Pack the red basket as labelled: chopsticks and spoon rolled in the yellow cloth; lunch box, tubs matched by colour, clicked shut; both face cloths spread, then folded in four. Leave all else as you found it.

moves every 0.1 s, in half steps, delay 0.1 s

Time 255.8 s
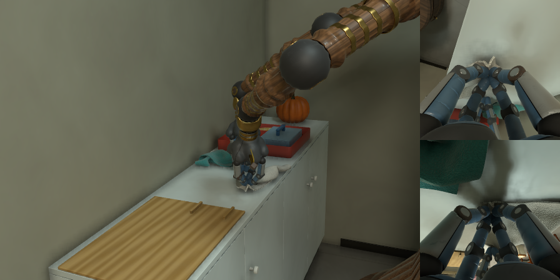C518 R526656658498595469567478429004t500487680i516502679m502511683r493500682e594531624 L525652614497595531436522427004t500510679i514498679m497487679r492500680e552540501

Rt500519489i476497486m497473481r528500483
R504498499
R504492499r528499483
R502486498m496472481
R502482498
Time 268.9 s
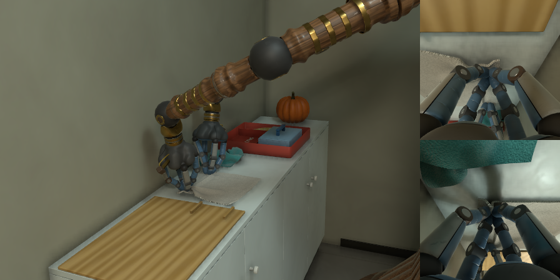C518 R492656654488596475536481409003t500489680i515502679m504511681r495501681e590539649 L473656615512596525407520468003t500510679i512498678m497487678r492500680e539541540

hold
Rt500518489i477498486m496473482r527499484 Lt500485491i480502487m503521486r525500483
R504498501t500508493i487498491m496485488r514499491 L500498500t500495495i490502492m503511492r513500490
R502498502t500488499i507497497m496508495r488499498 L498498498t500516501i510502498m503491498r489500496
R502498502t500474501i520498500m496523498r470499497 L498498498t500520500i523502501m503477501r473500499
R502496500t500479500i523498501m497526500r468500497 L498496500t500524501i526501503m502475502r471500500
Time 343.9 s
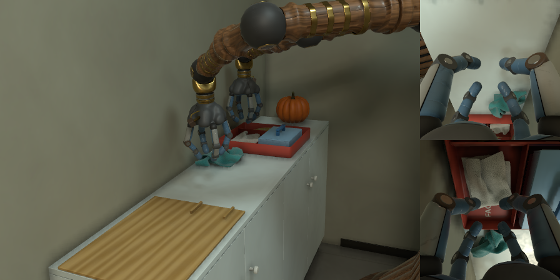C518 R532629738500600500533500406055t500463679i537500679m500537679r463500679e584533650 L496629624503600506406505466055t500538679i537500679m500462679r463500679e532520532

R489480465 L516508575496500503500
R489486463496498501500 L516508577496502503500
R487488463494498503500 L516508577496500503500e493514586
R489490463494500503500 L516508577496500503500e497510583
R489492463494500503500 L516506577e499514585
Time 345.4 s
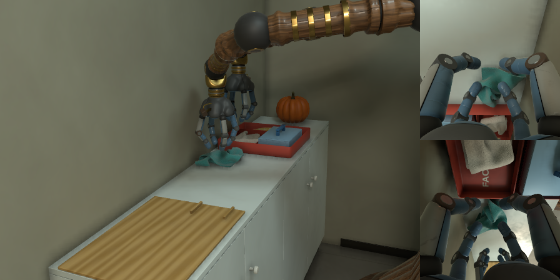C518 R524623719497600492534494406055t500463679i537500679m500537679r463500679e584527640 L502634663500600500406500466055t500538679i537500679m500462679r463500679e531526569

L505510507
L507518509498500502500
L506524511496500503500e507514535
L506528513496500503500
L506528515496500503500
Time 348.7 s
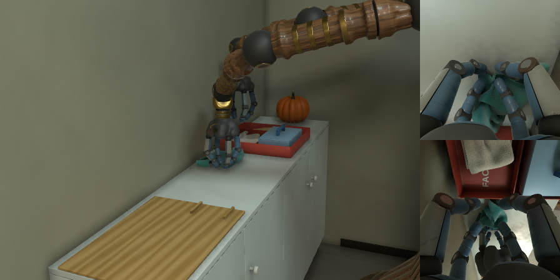C518 R524623719496600492534494406055t500463679i537500679m500537679r463500679e584527641 L506657671497600494406495466028t500525679i520500679m500477678r477501678e537540586

Lt500495500i495500500m500504500r504499500
L508500501t500495500i495500500m499504500r504499500
L508500501t500495500i495500500m499504501r504499501
L508502503t500495500i495500500m499504501r504499501
Lt500495500i495500500m499504500r505499500
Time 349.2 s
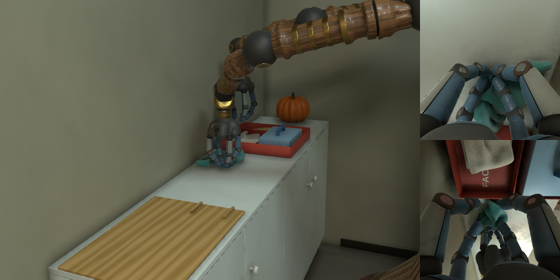C518 R524623719496600492534494406055t500463679i537500679m500537679r463500679e584527641 L507657672497600494406495466015t500517679i514500679m501483679r483502679e537540586

L506502501t500495500i494500500m499505500r505498500
Lt500495500i494500500m499505500r506498500
Lt500495500i492500501m499506500r501498499
Lt500494500i491500500m499507499
Lt500493499m499504498
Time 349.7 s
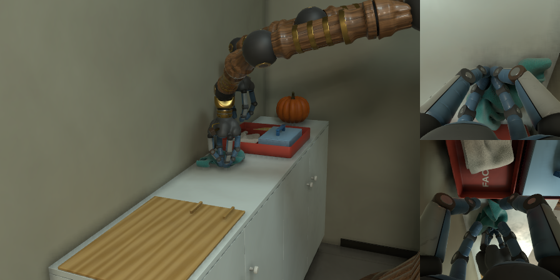C518 R524623719496600492534494406055t500463679i537500679m500537679r463500679e584527641 L508656672497600494406495466006t500512680i510500683m501486681r485502680e537540587

Lt500491499i495500497
Lt500490498i493500496m499506497r503498498
Lt500488493i483501492m499515493r512499494
Lt500483488i473502485m499524487r521499489
L505500495t500480486i467502481m499529483r525499486
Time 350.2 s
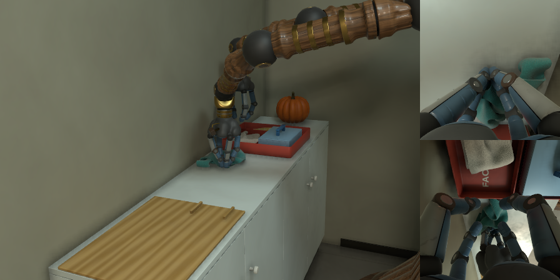C518 R524623719496600492534494406055t500463679i537500679m500537679r463500679e584527641 L508657672497600494406495466002t500509682i509498683m500487681r486502678e537540587

L502494488504500499500
L502488482506500497500
L501482480506500497500
L502480482506500497500
R504498499 L500480482506500497500
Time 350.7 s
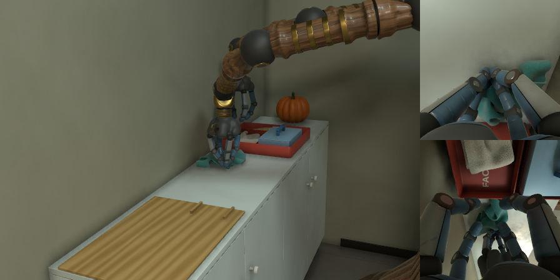C518 R524623719497600492534494406055t500463679i537500679m500537679r463500679e584527640 L508654669499600498406498466001t500509681i508499683m501488681r488502679e535538578

L500484486
hold
hold
hold
hold
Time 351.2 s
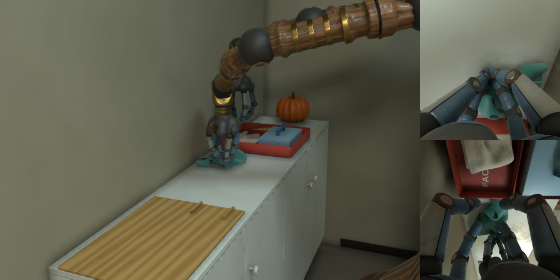C518 R524623719497600492534494406055t500463679i537500679m500537679r463500679e584527640 L507652666500600500406500466001t500509681i508499683m501488681r488502679e534537575

L509496491502494500500e497496496
L516496482504488499500
L519498473504482499500
L526498466504478497500
L529498462506474497500m499528482
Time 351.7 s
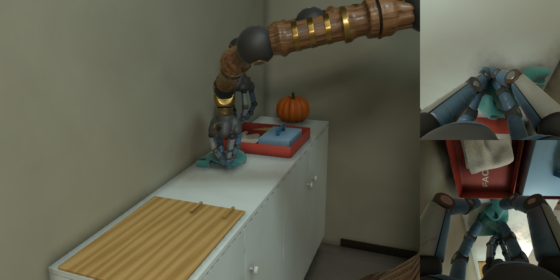C518 R524623719497600492534494406055t500463679i537500679m500537679r463500679e584527640 L510652662500600502410501456001t500509681i508499683m501488681r488502679e532535567

L529496458506472499500
L529496456504474499500e497498450
L529498456504476497500e498494454
L525498456506478497500e500500452
L520498453504482497500
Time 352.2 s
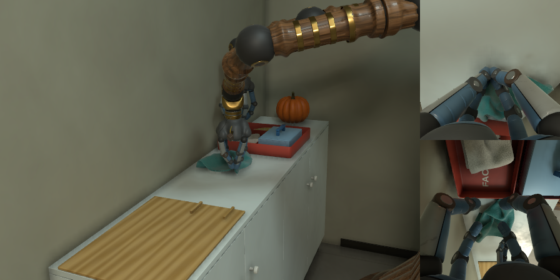C518 R524623719497600492534494406055t500463679i537500679m500537679r463500679e584527640 L518652650500600507423505436001t500509681i508499683m501488681r488502679e531534551

L516498452504486499500
L512500450504488499500
L507500449504492499500
L503502449502496500500
L501502449502498500500e508500455
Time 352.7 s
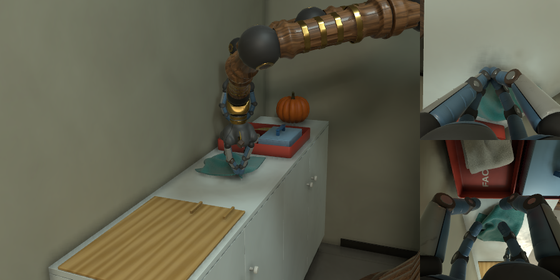C518 R524623719497600492534494406055t500463679i537500679m500537679r463500679e584527641 L520652637499599511431508428001t500509681i509499683m501488681r488502679e533534535

L502500451502498500500e508496457
L502498455502496500500e509498461
L503498463e508500469
L501500474502498500500e507502475
L502500482
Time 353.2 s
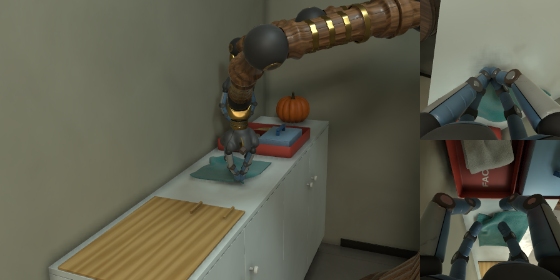C518 R524623719497600492534494406055t500463679i537500679m500537679r463500679e584527641 L520652625499599513433509427001t500509681i509499683m501488681r488502679e535532524

L503498490
hold
hold
hold
R503504490498500502500 L500498502498504500500
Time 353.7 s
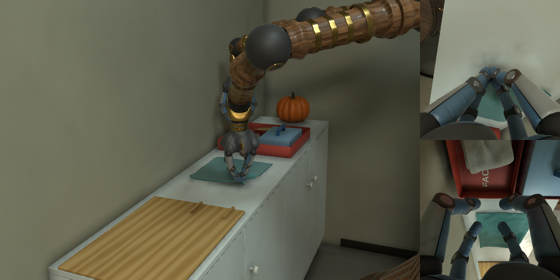C518 R524623719497600492534494406055t500463679i537500679m500537679r463500679e584527641 L520652623499599514433510426001t500509681i509499683m501488681r488502679e535532523

R503510475496500503500 L500500502496510501500
R501514464494500503500 L500500502494516501500
R500518454492500503500 L501500504492520503500
R501520447492500503500 L501500506490522503500
R503524443492500503500 L501502504490524501500
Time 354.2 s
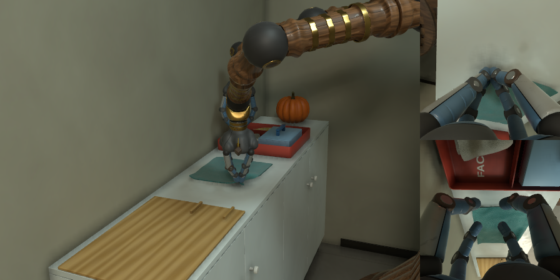C518 R524628708494599487535490407055t500463679i537500679m500537679r463500679e586527635 L519653624500600508422505437001t500509681i508499683m501488681r488502679e534530528

R502524441491500505500 L501502504490526501500
R502524441491500505500 L503502504490526503500e491488538
R500522441491500505500 L501502504488524504500
R501524443492500503500 L499502504488524504500
R501522449492500503500 L499506506490522501500
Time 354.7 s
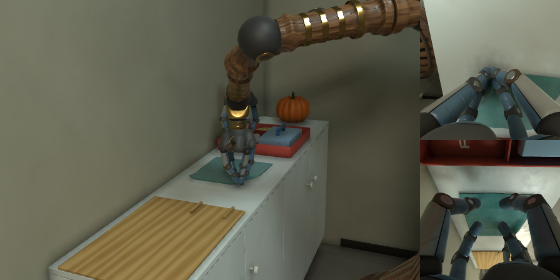C518 R523635692490597479535484408055t500463679i537500679m500537679r463500679e588528628 L519654624498600499410498457001t500509681i508499683m500488681r488502679e532528537

R502518457492500503500 L501508504492518501500
R502510469494500503500 L501512504496510501500
R503506477 L500512502498504502500
R502504488 L500508502
L500502502500500500500
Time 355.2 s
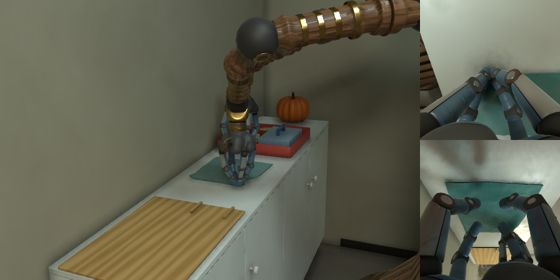C518 R523638683489596476535481408055t500463679i537500679m500537679r463500679e589528624 L518657625497600495406496466001t500509681i508499683m500488681r488502679e531529542

L502500502
hold
hold
hold
R502496502
hold
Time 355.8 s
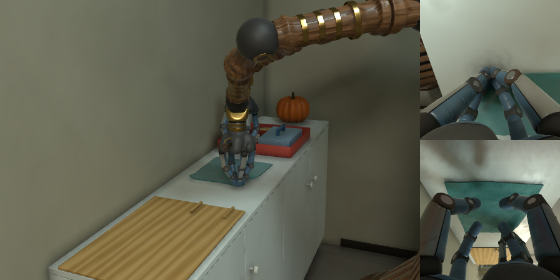C518 R523638684489596475535481408055t500463679i537500679m500537679r463500679e589528624 L518657625498600495406496466001t500509681i508499683m500488681r488502679e531529541

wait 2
L504500499t500484490i473501485m500523485r518498488
L504500497t500503496i496501495m500503494r500498496
L503500496t500522499i522501498m500475501r479498500
L505500495t500528499i531501497m500471499r472497501
L505498495t500522500i533500499m500473500r472498502
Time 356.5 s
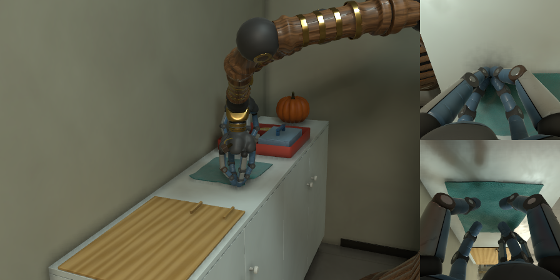C518 R523638684489596475535481408055t500463679i537500679m500537679r463500679e589528624 L518657624498600495406496466024t500522679i515500680m500478679r479501677e531529541

L505498495t500513499i519500498m500480498r485499501
L503498496i508500499m500486499r491500501
L503498496t500503500
L503498494m500500501r496500501
L505498493m500505501
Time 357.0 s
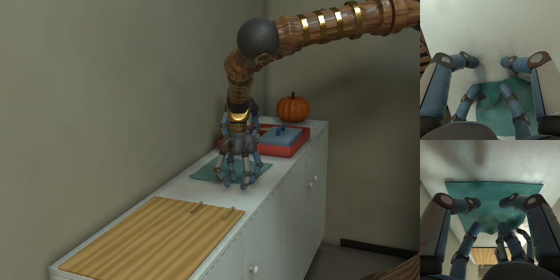C518 R523638684489596475535481408055t500463679i537500679m500537679r463500679e589528624 L519657623498600495406496466069t500541679i541500679m500453677r458500678e531529539

L505498495m500506501
L503498496r500500501
L503498496r501500501
L505498493m500501500r502501500
L505500493r502501500e499496504
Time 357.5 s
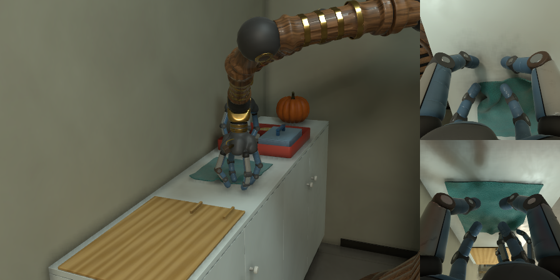C518 R523638684489596475535481408055t500463679i537500679m500537679r463500679e589528624 L519657621498600495406496466063t500541679i541500679m500459679r456500680e532528537

L503500496r503500500e499498506
L503498496
L505500495r502500500
L505500495
L505498495
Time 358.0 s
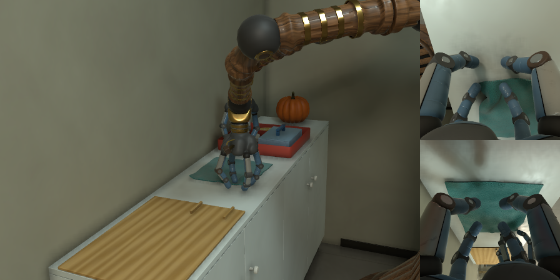C518 R523638684489596475535481408055t500463679i537500679m500537679r463500679e589528624 L520657619498600495406496466063t500541679i541500679m500459679r459500679e532527537

L503498496r501500499
hold
hold
hold
L500488500502500500500t500498500i498500500m500502500r502500500
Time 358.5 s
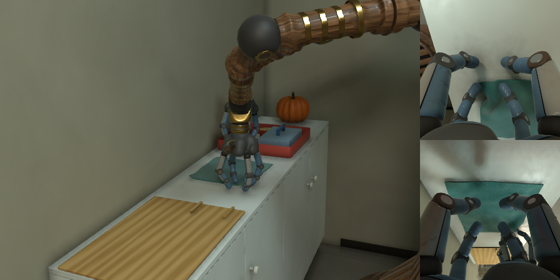C518 R523638684489596475535481408055t500463679i537500679m500537679r463500679e589528624 L520657619498600495406496466063t500541679i541500679m500459679r460500678e532527536

L498478498506500499500t500494498i491500497m500508497r508500497
L494468501508500497500t500498499i497500499m500502499r502500499
L489462508511500494500t500501501i502500501m500499501r498500501
L476464519513500494500t500503501
L472472530515500492500i503500501
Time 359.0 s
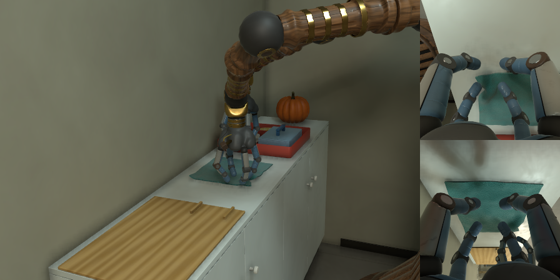C518 R523638684489596475535481408055t500463679i537500679m500537679r463500679e589528624 L517649620501600504406502466059t500539679i539500679m500461678r462500678e533525530

L468476536515500492500e502512498
L469478538515500494500e501514504
L469478538515500494500e501520506
L470478536515500494500
L474480532513500494500
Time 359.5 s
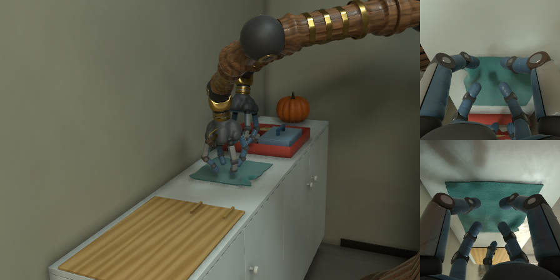C518 R523638684489596475535481408055t500463679i537500679m500537679r463500679e589528624 L508643631509598518407514467060t500540679i540500679m500460679r461500679e533529530

L477484527512500496500
L485488522510500497500
L490490513508500499500
L495492507
hold
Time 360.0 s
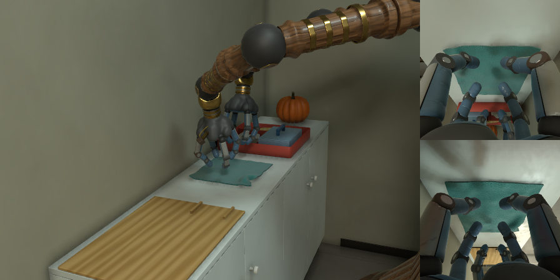C518 R523638684489596475535481408055t500463679i537500679m500537679r463500679e589528624 L503640636511596525407519468060t500540679i540500679m500460679r461500679e534532530

L504498501500500500500
hold
Rt500498500i503500500m500503500r497500500 L504500501
R504504497 L512502500498500502500
R503510496t500498500 L522504499499500504500e498492502
R503518494 L532508498499498508500
R505522491 L540510499499498510500
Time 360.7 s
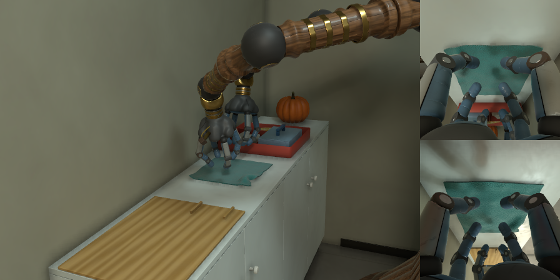C518 R523640683489596475535481408060t500461679i540500679m500540679r461500679e589530624 L506641636509596525407517468060t500540679i540500679m500460679r461500679e533530529

R505526489 L546512498498498512500
R504528487 L550512497498498512500
R505528489 L552514497498500512500
R503528492 L550516497500500512500e500500500
R503530494 L546520498500498512500e500506502
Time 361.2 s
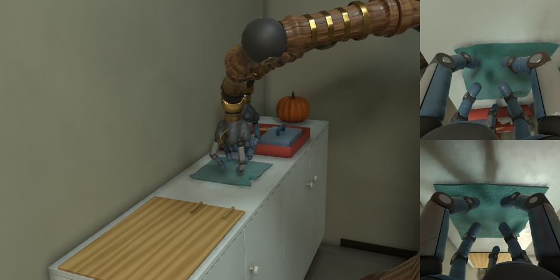C518 R523648680489596475535481408060t500460679i540500679m500540679r461500679e590534624 L518645635498597523406506467060t500540679i540500679m500460679r461500679e534528527

R504530497 L540526497499498510500e501516506
R502526500 L526530499499500506500
R502522500 L512532498
R504518499 L504526501
R504512499e501518508 L502516502
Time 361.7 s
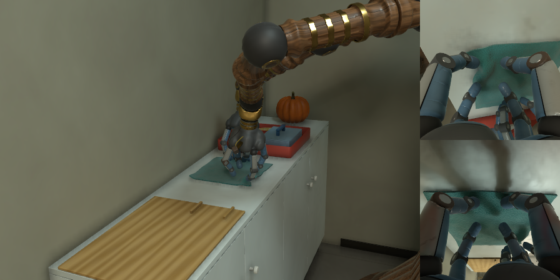C518 R523655679489596475535481408060t500461679i540500679m500540679r461500679e591538625 L525653634492597523406500466060t500540679i540500679m500460679r461500679e534533528

R504506499e501518508 L502506500
R504506499498500500500 L502502500
Rt500498501i501499501
L502500502
Rt500497501
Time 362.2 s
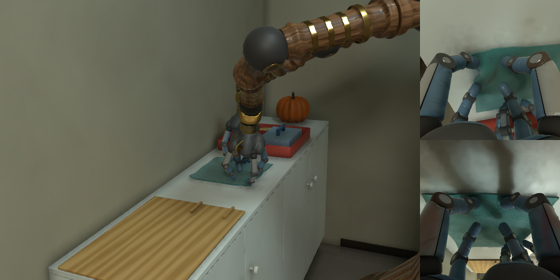C518 R523656679488596476535481408059t500462678i539501678m500540679r461500679e591540625 L525655634492597523406500466060t500540679i539500679m500460679r461500679e534534529

Ri502498501
hold
Rt500497501 L502500498
Rt500496501i503498502 L501500494
L501498490i502500501
L501498490
Rt500496502 L501500492
L501500492
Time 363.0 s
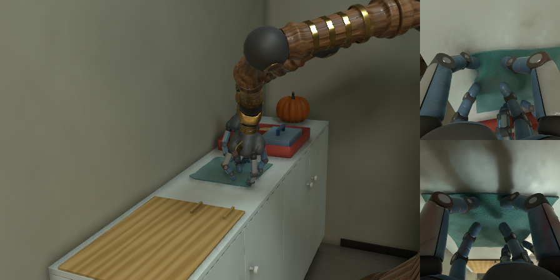C518 R523656679489596476535481408060t500461678i539500679m500540679r461500679e591540625 L524655632492597523406500466060t500540679i539500679m500460679r461500679e535534527

L501498492
Ri504498502 L501498492i503501501
hold
L502500498i503501501
Rt500496502
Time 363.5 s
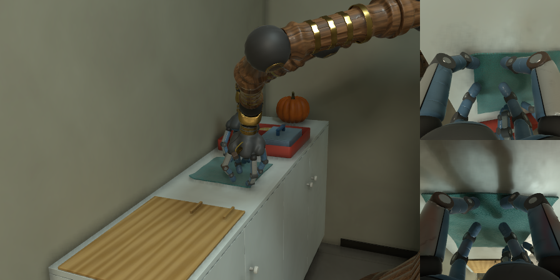C518 R523655679489596476535481408060t500461679i539500679m500540679r461500679e591540625 L524655630492597523406500466060t500540679i539500679m500460679r461500679e535533525

hold
R502506500i505498501 L500498502i504500501
R502502500 L500492502
R504496499t500495501 L500484502
R504488499i504499501 L500474502
R504482501 L497470504i499500500
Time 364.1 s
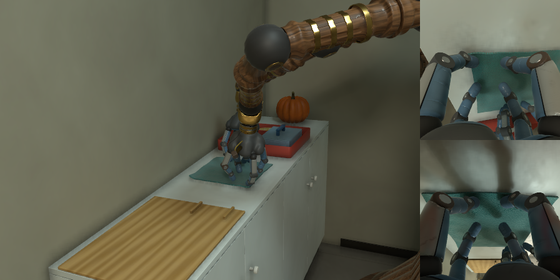C518 R523655679489596475535481408062t500458680i541498679m500540679r461500679e591539624 L524653630492597523406500466060t500540679i542500680m500460679r461500679e535531524

R504480501t500499501i501501501 L487474510499500496500i498500499
R504484501t500503500i498501500 L476482515501500492500
R502490500t500504499i497501499 L468492518503502490500
R502494500i497501499 L468500518501502490500i499500500e495508523
L468502518501500490500e495510525
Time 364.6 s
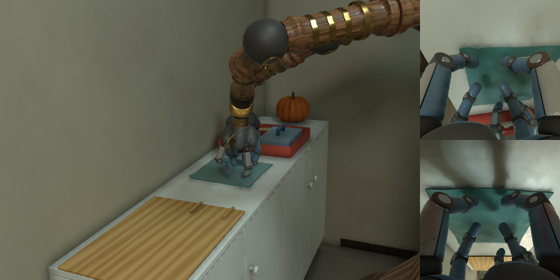C518 R524651679488596475535481408061t500459680i541499679m500540679r461500679e591537624 L518649634498597524406506467060t500540679i541500679m500460679r461500679e534529528

L466502519501500490500e497518525
R504496501 L468502518503502490500e497524527
L470502518503502492500
L470500516501500492500
R502498500 L476500513499500494500
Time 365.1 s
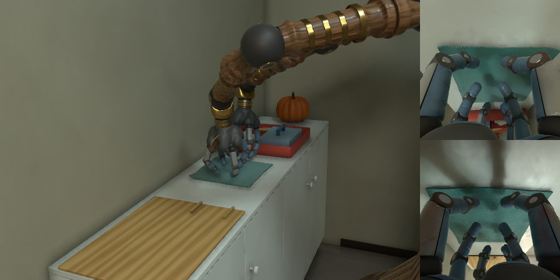C518 R524651679488596475535480408061t500460679i540500679m500540679r461500679e591536623 L509649638508597525407516468060t500540679i540500679m500460679r461500679e533534534

L483500510501500496500
L489500508502500498500
hold
hold
hold
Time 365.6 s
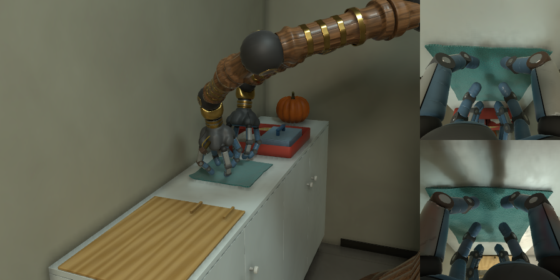C518 R524651679489596475535480408061t500460679i540500679m500540679r461500679e591536623 L505650640511596525407519468060t500540679i540500679m500460679r461500679e533536536

L502498502
hold
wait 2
R504504499 L504506499
R504512499 L504514499
R502516502 L502516502
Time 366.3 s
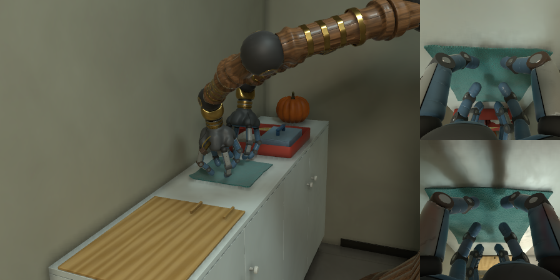C518 R524652679489596475535480409061t500460679i540500679m500540679r461500679e591537624 L505652640511596525407519468060t500540679i540500679m500460679r461500679e533538536

R500516502 L502516502
R502514502 L504516499e500512514
R502512502 L504514499
R502508500 L502508500500500500500
R504506499
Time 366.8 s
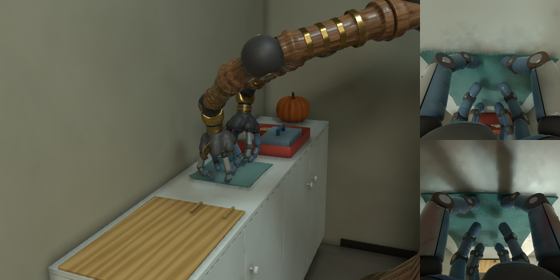C518 R524655679488596475535481408059t500461679i539501679m500540679r461500679e591539625 L505655640511596525407519468059t500539678i539500678m500460679r461500679e534540537

hold
hold
Rt500504500i496499500m500495500r505500500 L502502500t500497501i496501501m500505500r505500500
R504506501 L502502498
R504506503t500504501i496499501m500495500r505500500 L501504496t500496500i496501500m500505500r505500500
R506504503t500503501i497499501m500495500r506500500 L501504496t500495500i495501500m500505500r505500500
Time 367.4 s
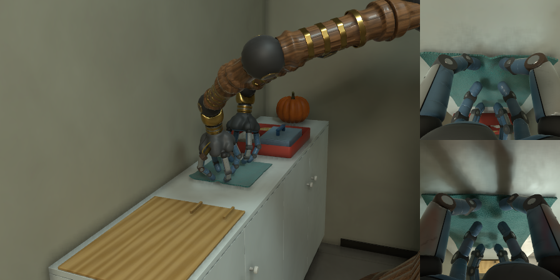C518 R524656680488596476535481408050t500466678i534501678m500535679r465500679e591539625 L505656640511596525407519468051t500535679i535499679m500465679r465500679e534540537

R506504503t500503501i497499501m500495500r505500500 Lt500496500i495501500m500505500r505500500
R506506503t500504501i496499501m500495500r506500500 L502502498t500496501m500505500r505500500
Rt500504501i496499501m500494500r506500500 L501502496t500496501i496501501m500505500r505500500
R504506503t500504500i496499500m500494500r506500500 Lt500496501i496501501m500505500r505500500
R504506503t500505500i495499500m500494500r506500500 L503504496t500495500i496501500m500506500r505500500
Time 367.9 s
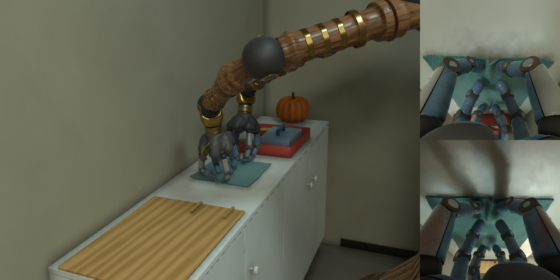C518 R524656681488596476535481408034t500474679i527501679m500528679r473500679e591540626 L504656639511596525407519468036t500527679i527499679m500472679r472500679e534540536

R506506503t500505500i496499500m500494499r506500499 Lt500495500i495501500m500506500r505500500
R506504503i496499501m500494500r506500500 L502502498t500495500i496501500m500506500r505500500
R506504503t500503501i497499501m500495500r506500500 L502502498t500496501i496501501m500506500r506500500
Rt500503501i496499501m500495500r505500500 L501502496t500496501i496501501m500506500r506500500
R506504503t500504501i496499501m500494500r506500500 L501502496t500496500i496501500m500506499r506500499
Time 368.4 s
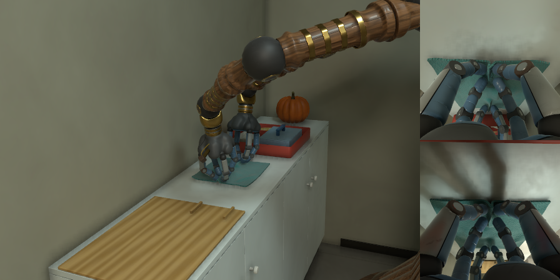C518 R525656682488596475535481408018t500482678i520501679m500520679r482500679e591540626 L504656638511596525407519468019t500519679i520499679m500480680r480500679e534540536

Rt500504500i496499500m500494499r506500499 Lt500495500i495501500m500506499r506500499
R504506503t500504500i495499500m500494499r506500499 L502502498t500495500i495501500m500506500r506500500
R504506503t500505500i495498500m500494499r506500499 L501502496t500495500i495501500m500505500
R504504503i498498500r506501499 L501504496t500494500i494502500m500506500r506499500
Rt500505500i500497499m499493499r507501499 Lt500494499i499502499m500507499r507499499
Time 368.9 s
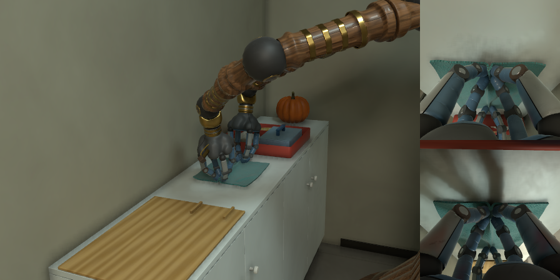C518 R525656682488596475535481408008t500487680i516503680m501515680r486499680e590540627 L503656637511596525407519468007t500513680i516497680m501486680r486501680e534541535

R506506501t500500499m499492498r509501499 Lt500498499m499509499r508499499
R506506501m499496498r510501500 Lm499511500r510499500
Ri499496500r512501498 Lm499505497r511499499
Rt500507497i492497496m498487493r513502491 Lt500494497i494503497m499511493r512498494
Rt500513493i484497491m498480488r520502484 Lt500488494i486503493m498519488r518498487
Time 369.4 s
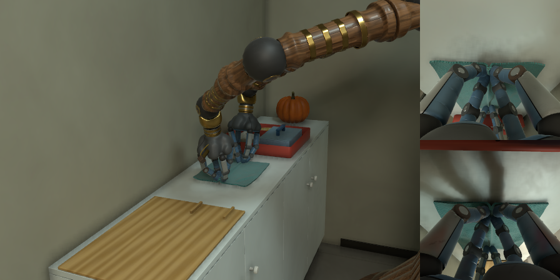C518 R525657682488596475535481408007t500487679i516503679m502513680r491499683e590540627 L503656637511596526407519468004t500513680i517497679m502489682r490502684e534541535

Rt500518490i477497486m498473483r527501478 Lt500483490i478503487m498526483r525498480
Ri478496487m498475484r526501481 Lt500483490i477503486m498528482r527499480
Lr525500482
R504498499 L502496500
R504488499 L502488500
